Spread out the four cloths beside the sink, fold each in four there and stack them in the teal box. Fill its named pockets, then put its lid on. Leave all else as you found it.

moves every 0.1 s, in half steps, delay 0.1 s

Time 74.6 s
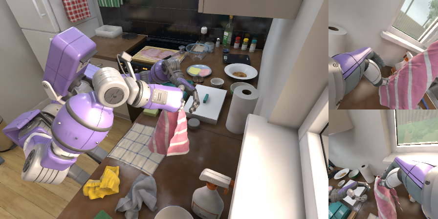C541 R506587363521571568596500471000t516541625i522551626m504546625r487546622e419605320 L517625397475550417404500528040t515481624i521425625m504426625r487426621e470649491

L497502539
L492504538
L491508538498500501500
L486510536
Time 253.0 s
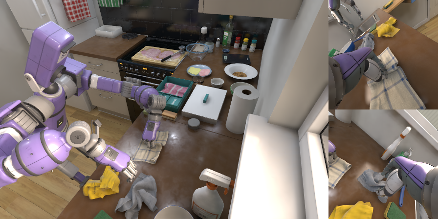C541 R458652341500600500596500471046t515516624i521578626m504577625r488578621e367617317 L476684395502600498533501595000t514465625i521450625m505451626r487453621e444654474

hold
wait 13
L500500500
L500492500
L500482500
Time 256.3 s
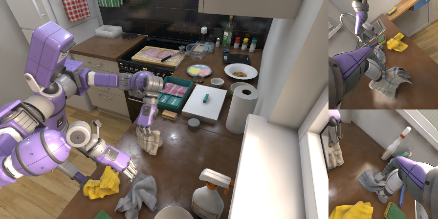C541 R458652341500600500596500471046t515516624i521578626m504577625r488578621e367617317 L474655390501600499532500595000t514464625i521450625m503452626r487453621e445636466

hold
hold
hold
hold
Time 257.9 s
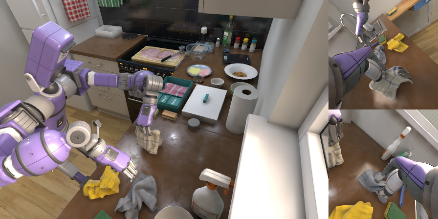C541 R458652341500600500596500471046t515516624i521578626m504577625r488578621e367617317 L474654390501600499532500595000t514464625i521450625m503452626r487453621e445636466

hold
hold
hold
hold
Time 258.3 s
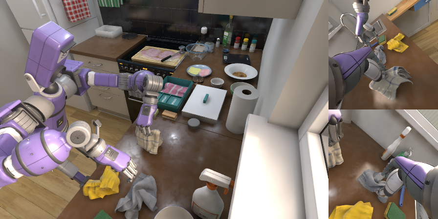C541 R458652341500600500596500471046t515516624i521578626m504577625r488578621e367617317 L474654390501600499532500595000t514464625i521450625m503452626r487453621e445636466

hold
hold
hold
hold
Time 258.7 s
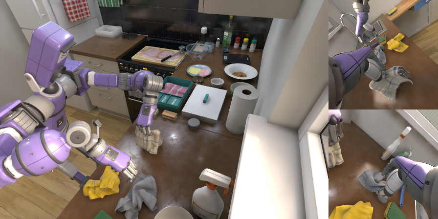C541 R458652341500600500596500471046t515516624i521578626m504577625r488578621e367617317 L474654390501600499532500595000t514464625i521450625m503452626r487453621e445636466

hold
hold
L500506502
L500514502
L503522506498500500500
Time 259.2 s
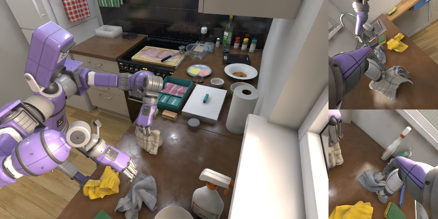C541 R458652341500600500596500471046t515516624i521578626m504577625r488578621e367617317 L474655390501600499532500595000t514464625i521450625m503452626r487453621e445637466

L503526510
L504530514496500501500
L507532517496500503500
L507534523496500503500
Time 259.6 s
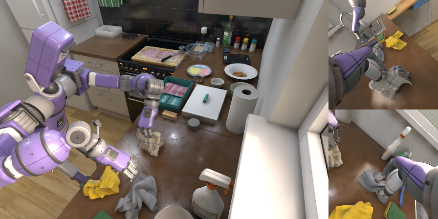C541 R458652341500600500596500471046t515516624i521578626m504577625r488578621e367617317 L475661392501600497532502595000t514464625i521450625m503452626r487453621e446641469

L508530527494500503500
L510528529494500501500
L510530525492502503500
L510528527492502503500
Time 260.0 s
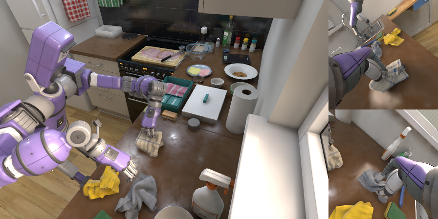C541 R458652341500600500596500471046t515516624i521578626m504577625r488578621e367617317 L477667398500600493532506595000t514464624i521451625m503453626r487453621e446647475

L510526531494500503500
L509526531494500503500
L510526531494500501500
L510524531494500501500e495516533
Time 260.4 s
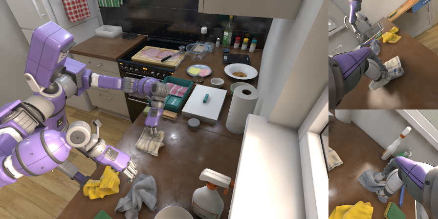C541 R458652341500600500596500471046t515516624i521578626m504577625r488578621e367617317 L479673404497599488532512594000t513463624i521451625m503452626r487453621e445652481

L511526533494500503500
L510524531494500503500
L510520527494500503500
L508518525
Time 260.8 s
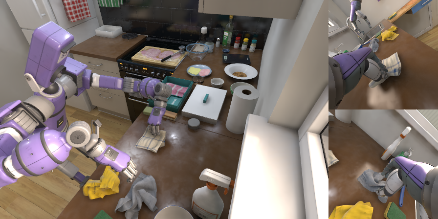C541 R458652341500600500596500471046t515516624i521578626m504577625r488578621e367617317 L481678411496599484532517593000t513463624i521451625m503452626r487453621e444656487

L505514521498500500500
L504510514498500500500
L503506510
hold
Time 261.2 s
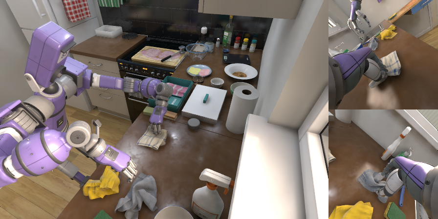C541 R458652341500600500596500471046t515516624i521578626m504577625r488578621e367617317 L482681414496598482532518593000t513463624i521451625m503452626r487453621e443658490

L500502502498500500500
hold
hold
L500500498
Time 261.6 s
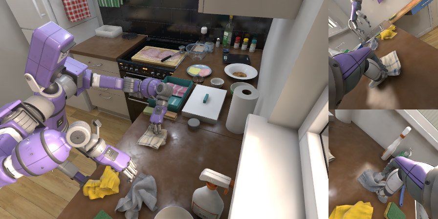C541 R458652341500600500596500471046t515516624i521578626m504577625r488578621e367617317 L482681415495598481532519593000t513463624i521451625m503452626r487453621e443659491

L500500500
L503500504
L503500508502500500500
L504500514
L505502518
